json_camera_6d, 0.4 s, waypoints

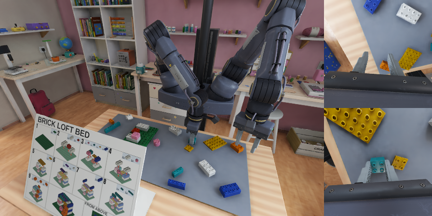R 150 152 777, 0 86 51, -40 47 -79, 30. L 313 141 596, 0 86 51, -72 -35 60, 45. Base. Camera 557, 0 -86 -51
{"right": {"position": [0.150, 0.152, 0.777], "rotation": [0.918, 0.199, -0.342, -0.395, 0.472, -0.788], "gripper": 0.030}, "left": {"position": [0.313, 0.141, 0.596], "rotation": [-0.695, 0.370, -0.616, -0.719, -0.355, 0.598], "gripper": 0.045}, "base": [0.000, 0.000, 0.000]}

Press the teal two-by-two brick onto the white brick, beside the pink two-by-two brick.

{"right": {"position": [0.146, 0.125, 0.762], "rotation": [0.918, 0.199, -0.343, -0.397, 0.476, -0.785], "gripper": 0.000}, "left": {"position": [0.313, 0.141, 0.596], "rotation": [-0.687, 0.372, -0.624, -0.726, -0.346, 0.594], "gripper": 0.045}, "base": [0.000, 0.000, 0.000]}
